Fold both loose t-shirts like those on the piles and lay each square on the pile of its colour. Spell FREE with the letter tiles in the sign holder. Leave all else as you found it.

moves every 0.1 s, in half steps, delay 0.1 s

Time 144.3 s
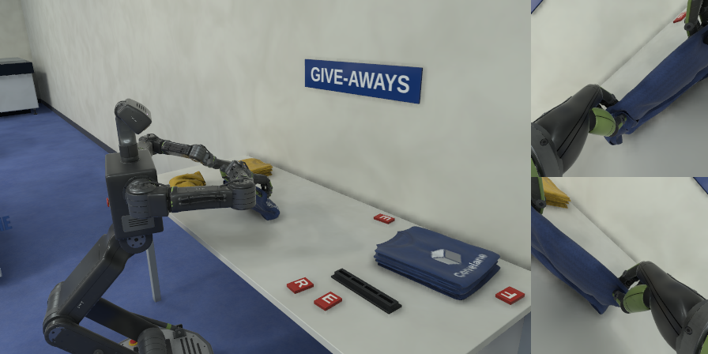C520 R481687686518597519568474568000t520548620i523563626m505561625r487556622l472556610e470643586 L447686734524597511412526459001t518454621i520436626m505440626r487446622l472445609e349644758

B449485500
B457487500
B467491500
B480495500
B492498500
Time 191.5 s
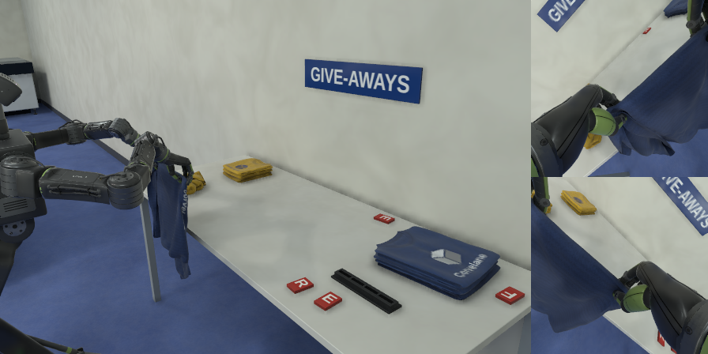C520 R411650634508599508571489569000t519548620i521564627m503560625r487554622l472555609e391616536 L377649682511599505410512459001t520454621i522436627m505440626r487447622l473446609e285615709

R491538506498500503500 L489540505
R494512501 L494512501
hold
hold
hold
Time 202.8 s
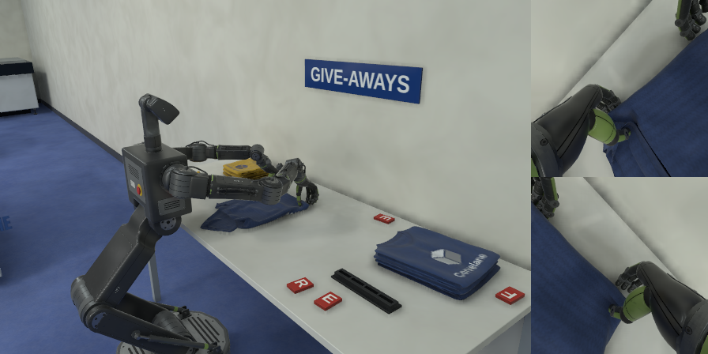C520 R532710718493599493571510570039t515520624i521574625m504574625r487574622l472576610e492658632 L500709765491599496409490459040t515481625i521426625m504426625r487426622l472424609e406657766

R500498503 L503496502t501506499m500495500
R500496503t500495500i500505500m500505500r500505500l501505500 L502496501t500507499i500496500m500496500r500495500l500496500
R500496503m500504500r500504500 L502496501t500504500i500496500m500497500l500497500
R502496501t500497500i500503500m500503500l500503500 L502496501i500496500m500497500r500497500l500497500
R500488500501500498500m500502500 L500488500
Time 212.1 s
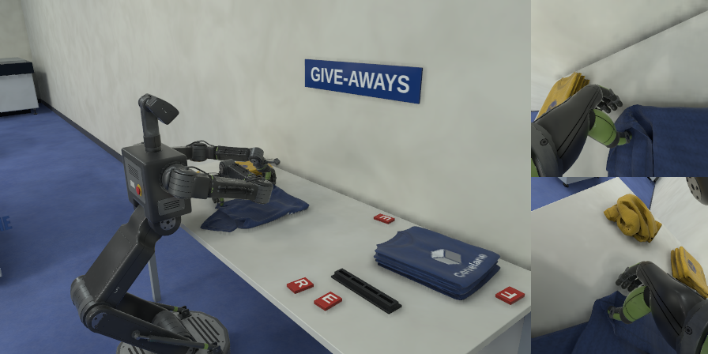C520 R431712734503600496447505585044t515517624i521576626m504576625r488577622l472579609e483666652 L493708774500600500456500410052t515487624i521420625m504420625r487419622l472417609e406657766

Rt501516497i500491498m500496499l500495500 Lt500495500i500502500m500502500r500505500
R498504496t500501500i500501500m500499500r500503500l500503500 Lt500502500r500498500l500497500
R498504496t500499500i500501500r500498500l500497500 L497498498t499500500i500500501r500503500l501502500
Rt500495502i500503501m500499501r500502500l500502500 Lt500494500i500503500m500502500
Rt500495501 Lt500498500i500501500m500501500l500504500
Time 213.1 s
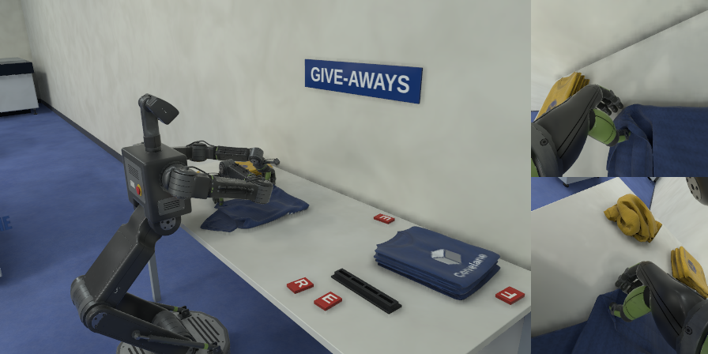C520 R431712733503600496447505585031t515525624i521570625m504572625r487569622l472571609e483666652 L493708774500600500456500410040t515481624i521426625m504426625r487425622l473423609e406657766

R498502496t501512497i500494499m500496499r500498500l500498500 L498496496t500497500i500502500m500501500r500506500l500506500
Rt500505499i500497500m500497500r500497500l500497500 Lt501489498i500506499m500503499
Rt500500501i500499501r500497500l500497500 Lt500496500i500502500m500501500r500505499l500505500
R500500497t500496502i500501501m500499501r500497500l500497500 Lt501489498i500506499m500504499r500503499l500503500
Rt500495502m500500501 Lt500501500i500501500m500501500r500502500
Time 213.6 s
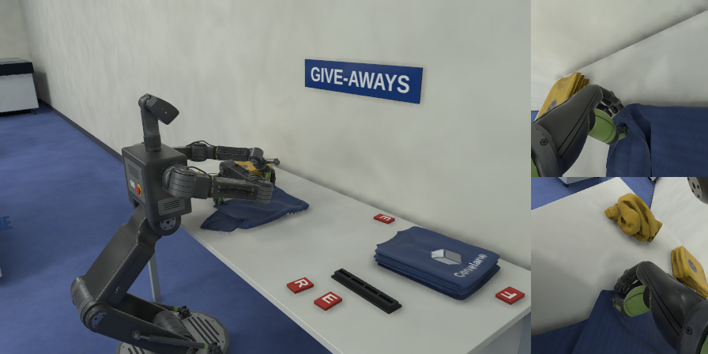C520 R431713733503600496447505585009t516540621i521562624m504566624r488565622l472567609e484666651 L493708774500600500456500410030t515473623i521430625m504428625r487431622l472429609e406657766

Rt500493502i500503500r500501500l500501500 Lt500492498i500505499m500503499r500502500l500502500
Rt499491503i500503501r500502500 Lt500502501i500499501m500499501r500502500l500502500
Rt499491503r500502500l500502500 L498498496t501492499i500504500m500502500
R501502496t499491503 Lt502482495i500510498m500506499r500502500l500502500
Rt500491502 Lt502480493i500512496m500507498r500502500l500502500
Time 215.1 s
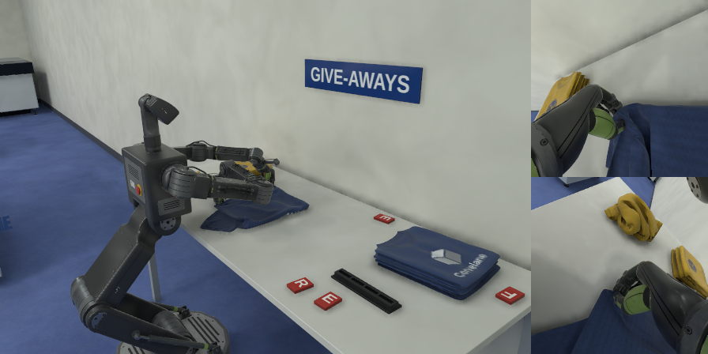C520 R431713733503600496447505585000t516545620i521558624m504561624r488559622l472561609e484666651 L493708774500600500456500410010t515463623i521440625m504437624r487441621l472438609e406657766

R498500496t502512494l501499500 Lt501487496i500507498m500503500l500503500
Rt502511495r500499500 Lt501490497r500501500
R500500497t503516492i500488496m501495498r500499500l500498500 Lt501486494i499508497m500505498r500502500l500502500
Rt503517492 Lt502486494i499509497
Rt504527484i499482492m501492497r500499500 L498498496t503477488i499514494m500506497
R501500496t504528484i498481492m500491497 Lt504473485i499517493m500507497
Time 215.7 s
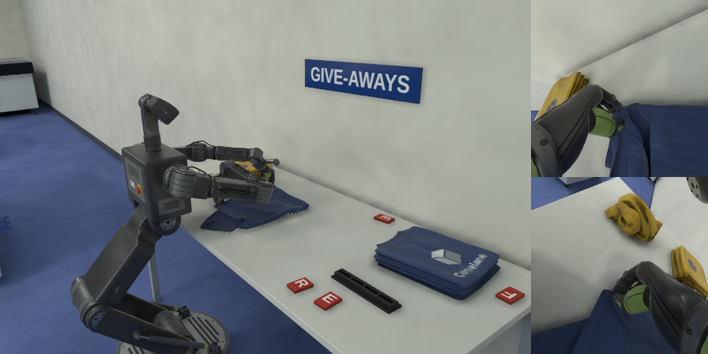C520 R432713732503600496447505585000t516546620i522558624m504559624r488557621l472559609e484666650 L493708773500600500456500410001t516458622i521442624m504441624r487443622l472442609e406657766

Rt505530481i498479491m500490496r500499500l500499500 Lt505467480i499521491m501508497
Rt506531480i500478490m500489495r500499500 Lt506466478i499522490m501509496l500501500
Ri499477490r500498500l500498500 L497498498t506466478i500523490r500501500
Rt505530480m501491496r500498500 Lt506466478m500510496r500502500l500501500
Li498524489
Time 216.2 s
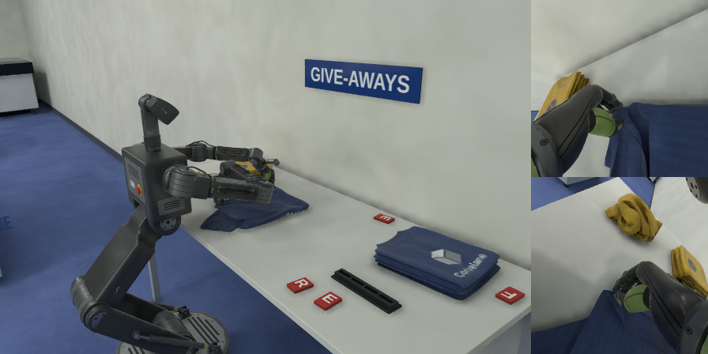C520 R432713732502600496447505584000t516548620i522558624m504557623r488555622l472557609e484666650 L492708773500600500456500410000t516455621i521441625m504442623r487444621l472442609e406657766

Rt505531479i497477489m501491496r500499500l500499500 Lt507466478l500501500
Rm500490496r500499500 Lt506465478i500525489m501510496r500501500
Ll500501500
Rt505532479i498476489r500499500l501499500 Ll500501500
Rt506532479 L501498498t506465477i499526488m501511495r500501500l500501500
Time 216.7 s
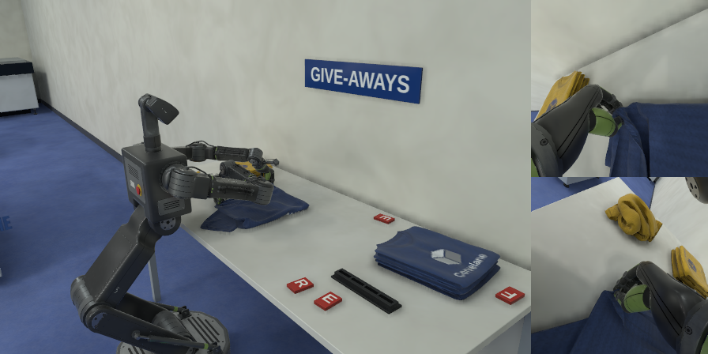C520 R432713732502600496447505584000t515548620i521558625m503555624r488553622l472556609e484666650 L492708773500600500456500410000t515455621i520441625m504442624r487446622l472444609e406657766

Rr500499500
Ri497475489l500499500
R498500496
R498496496t505532478m501492496r500499500 L498492499
R500490497t505533478i498475488 L498488499
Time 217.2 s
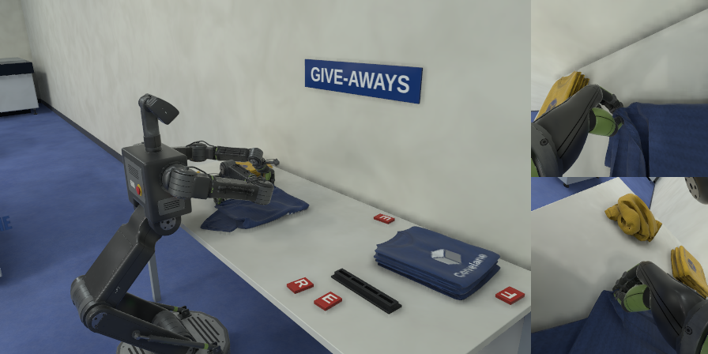C520 R432713732502600496447505584000t516549621i522557625m503553623r488552622l473554609e484666650 L492708773500600500456500410000t516455622i522441625m505442624r487447622l472445609e406657766

R500482497 L500484497
R501478496m502492496l500499500 L501482496
R501476496 L501480496
R501474496 L502478494
R502472494502500501500 L500476493500504500500
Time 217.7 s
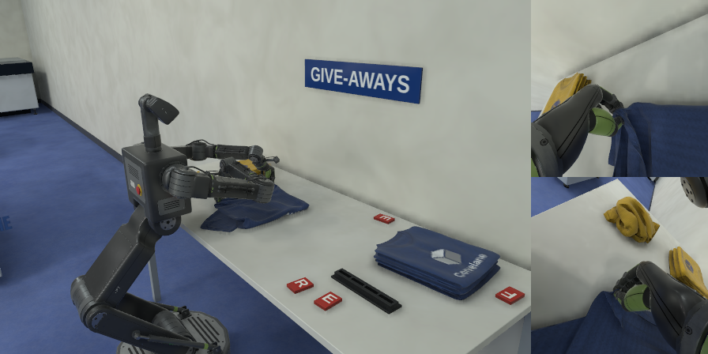C520 R432709732503600496447505585000t516549621i521558625m504553623r488552622l472553609e485664650 L493705773500600500457500410000t516455622i522441625m505442624r487447622l472445609e406655766

R504470491503500502500e510482490 L502474491500506500500
R505466489503500502500 L504470491500506500500
R505462486503500502500 L507466488500508500500
R507460483505500504500 L508464486500508500500
R509462484 L506464485500508500500
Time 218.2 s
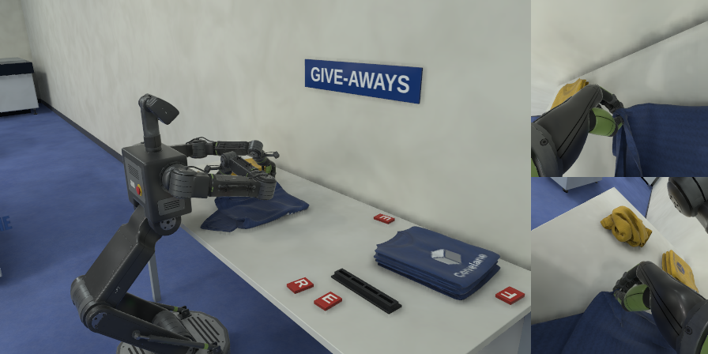C520 R433701730501600498447502585000t516549621i521558625m504553624r488552622l472553609e487660648 L494698771500600500452500412000t516455622i522441625m505442624r487447622l472445609e407652766

R504476488 L505476489
L501490496
hold
hold
hold
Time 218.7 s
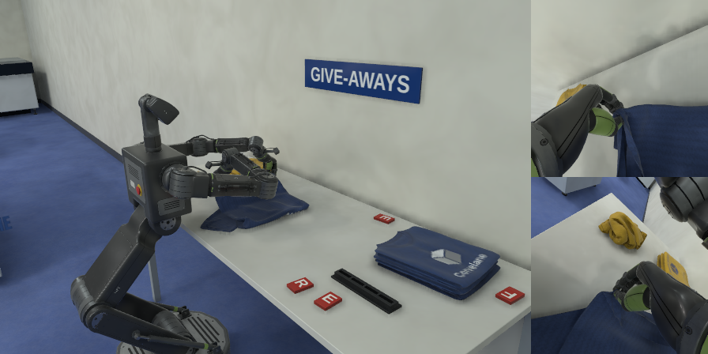C520 R435696728500600499447500585000t516549621i521558625m504553624r488552622l472553609e489658645 L495693769500600500449500414000t516455622i522441625m505442624r487447622l472445609e408650766

R498498499
hold
R500498500502500501500
hold
hold
R500498497
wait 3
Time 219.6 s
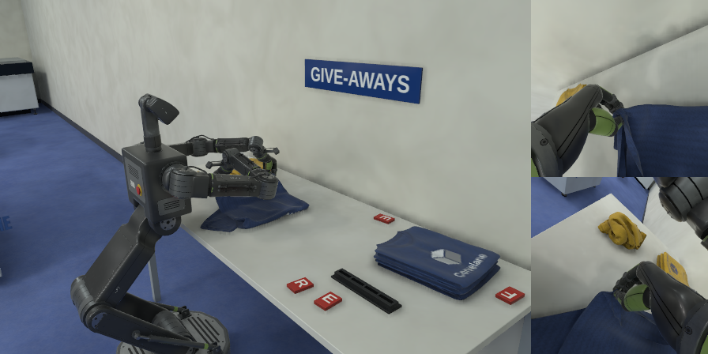C520 R435696728499600500447500585000t516549621i521558625m504553624r488552622l472553609e489658645 L495693769500600500449500414000t516455622i522441625m505442624r487447622l472445609e408650766

hold
R503478490 L504478491500506500500
R506458482 L510460483500510500500
R508448476501500498500 L513452479500512500500
R509450474 L513454479500512500500e514472491
R509452477 L514454478500512500500
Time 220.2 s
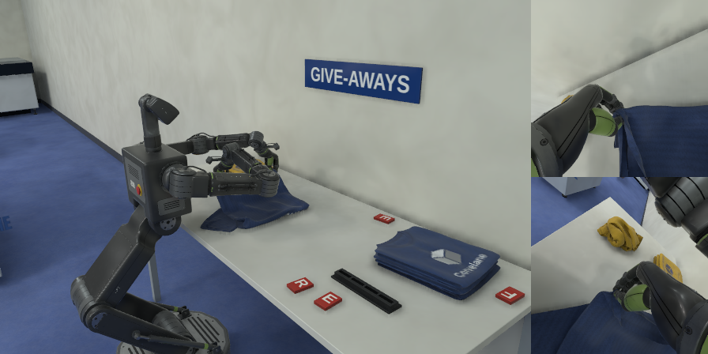C520 R436688724500600500447500585000t516549621i521558625m504553624r488552622l472553609e490655643 L497686766500600500443500418000t517455622i522441625m505442624r487447622l472445609e409647765

R509454477 L514454481500512500500
R509454477 L514456481500512500500
R511456475 L514458478501512498500
R510456473 L515456476501512498500
R510456473 L515458476500514500500
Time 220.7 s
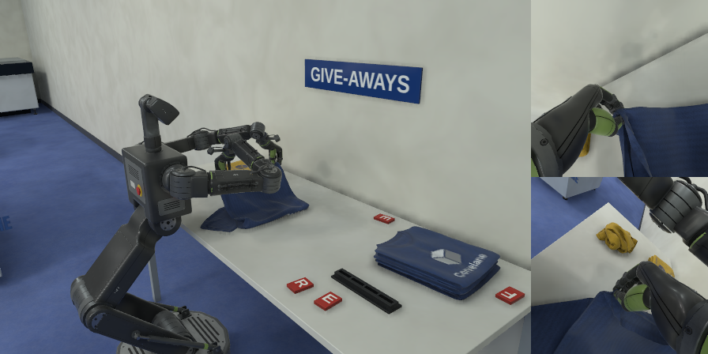C520 R440676718500600500447500585000t516549621i521558625m504553624r488552622l472553609e492649638 L502675760500600500434500425000t517455622i522441625m505443624r487447622l472445609e412641762

R511460471e507476473 L516458475500516500500l500501500
R513460472 L516458475500516500500
R514460471 L517458473500516497500
R511466471 L515468476500514500500
R506478482 L509476484500508500500
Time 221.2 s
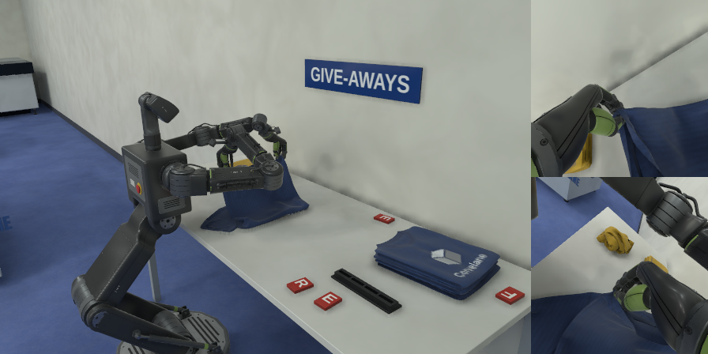C520 R444665711500600500447500585000t516549621i521558625m504553624r488552622l472553609e494643631 L507664754500600500424500435000t517455622i522441625m505443624r487447622l472446609e415635758

L502488494
R497498500
hold
hold
hold
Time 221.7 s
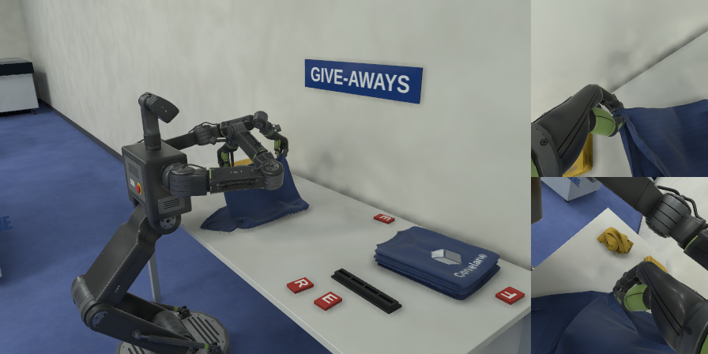C520 R444664709500600500447500585000t516549621i521558625m504553624r488552622l472553609e494641629 L508662753500600500423500437000t517455622i522441625m505443624r487447622l472446609e417633756

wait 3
B500499500
B500495499
L498498499 B501487498
B501477497
B502468496
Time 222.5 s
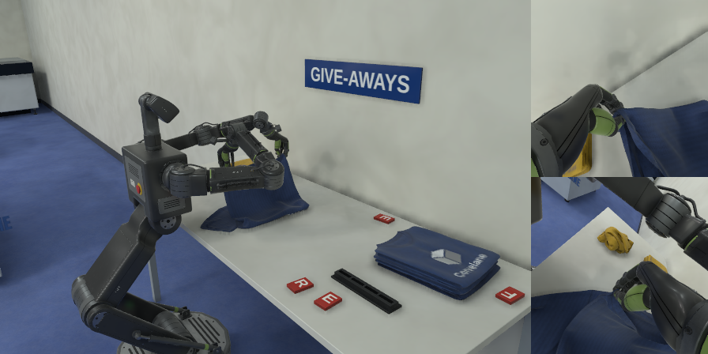C520 R445664708500600500447500585000t516549621i521558625m504553624r488552622l472553609e496641627 L509662751500600500423500437000t517455622i522441625m505443624r487447622l472446609e418633754

Lr500501500 B502460494
B502453493
B502447492
B503442491
B503439491
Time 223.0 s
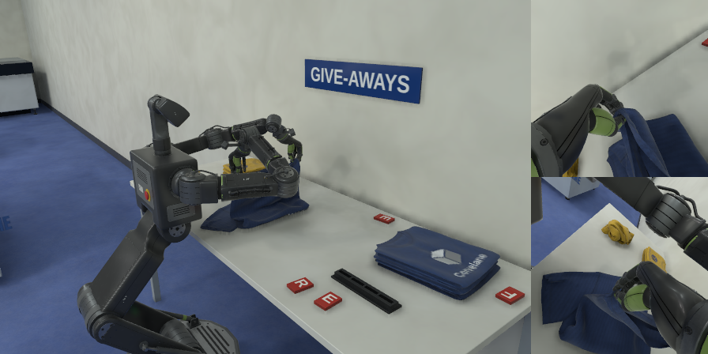C520 R460664688500600500449500586000t516549621i521558625m504553624r488552622l472553609e508641606 L525662729500600500421500439000t517455622i522441625m505443624r487448622l472446609e434633735

B503437491
B502435491
B502436490
B503437491
B503440491
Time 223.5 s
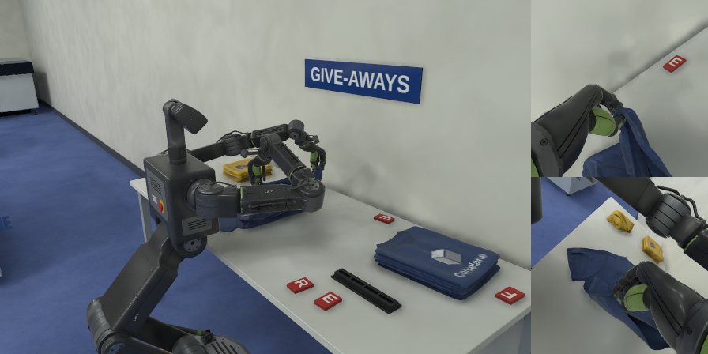C520 R482664657500600500452500588000t516549621i521558625m504553624r488552622l472553609e527641574 L547662696500600500419500441000t517455622i522441625m505443624r487448622l472446609e457633706

B502445492
B502451492
B502457494
B502464495
B501472496
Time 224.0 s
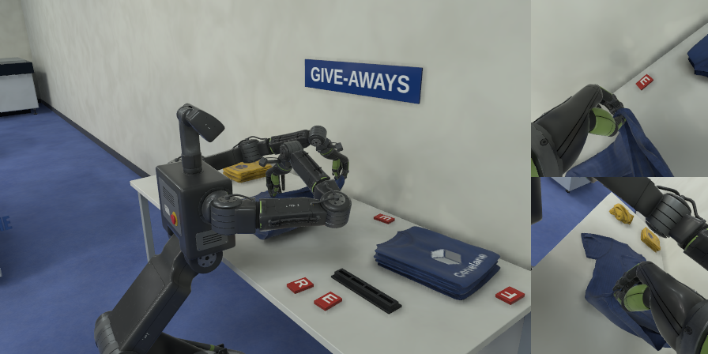C520 R499663631500600500455500589000t516549621i521558625m504553624r488552622l472553609e541641547 L566662668500600500417500444000t517455622i522441625m505443624r487448622l472446609e475633680

B501481497
B501491499
hold
hold
hold
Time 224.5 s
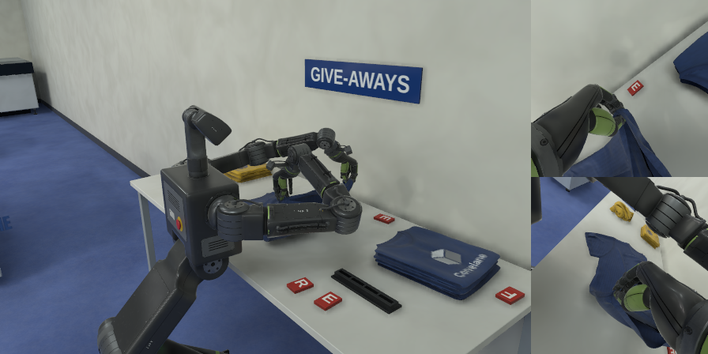C520 R504664623500600500455500590000t516549621i521558625m504553624r488552622l472553609e546641539 L571662659500600500417500444000t517455622i522441625m505443624r487448622l472446609e480633673

hold
hold
hold
hold
hold
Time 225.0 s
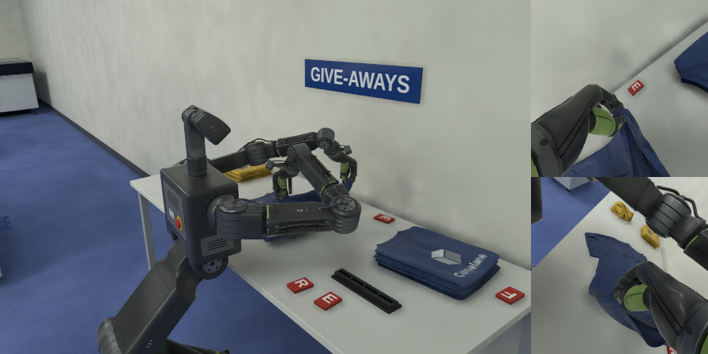C520 R504663623500600500455500590000t516549621i521558625m504553624r488552622l472553609e546641539 L571662659500600500417500444000t517455622i522441625m505443624r487448622l472446609e481633672

hold
hold
hold
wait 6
R505510486 L504510491
R515524473500498500500 L510524483
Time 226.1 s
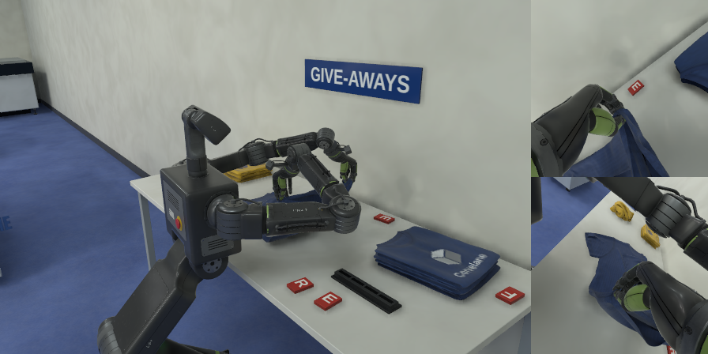C520 R504664623500600500455500590000t516549621i521558625m504553624r488552622l472553609e546641539 L571662660500600500417500444000t517455622i522441625m505443624r487448622l472446609e481633672

R518530469 L513530475
R516530467500498500500 L514530478
R515532469 L513530479
R513532472498498499500 L510530483
R513532475498498499500 L511530481
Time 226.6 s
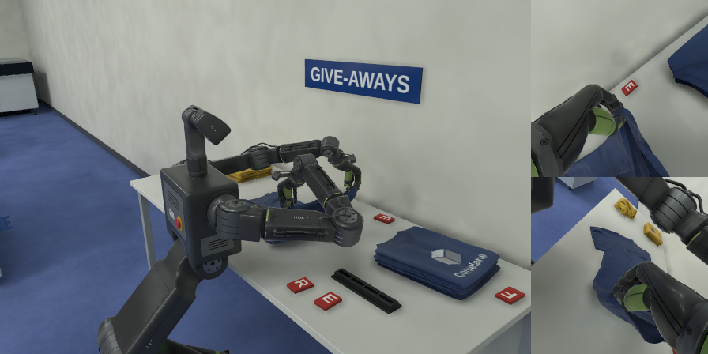C520 R508671615500600500454500589000t516549621i521558625m504553624r488552622l472553609e545648528 L575670655499600500417500444000t517455622i522441625m505443624r487448622l472446609e483637668

R513532475500498500500 L510532483
R513534475500498500500 L510534483498498499500
R512534477500498500500 L510534483
R509534477500498500500 L510534483
R509534477498498499500 L510534483501500498500
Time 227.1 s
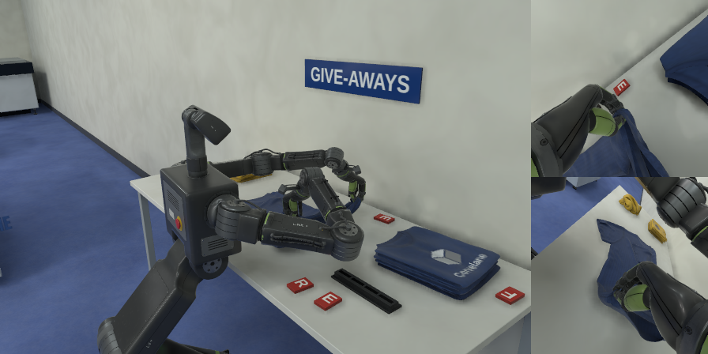C520 R513681608500600500452500588000t516549621i521558625m504553624r488552622l472553609e543653519 L578680650500600500417500444000t517455622i522441625m505443624r487448622l472446609e486642663

R510536480498498499500 L508534486e510502483
R509536482500496500500 L508536486
R507538480 L508534489
R509536482501498498500 L509534484
R507540483 L509540484
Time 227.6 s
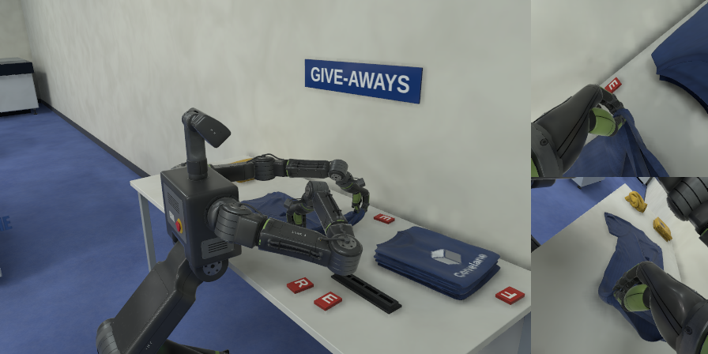C520 R516691603500600500450500587000t516549621i521558625m504553624r488552622l472553609e541659511 L581690645500600500417500444000t517455622i522441625m505443624r487448622l472446609e488645658

R507540483500498500500 L508540486
R507540483500496500500e489506477 L507540488
R506540485e489510482 L507538488
R505542486498498499500e489514485 L507540488
R504540488 L505538489
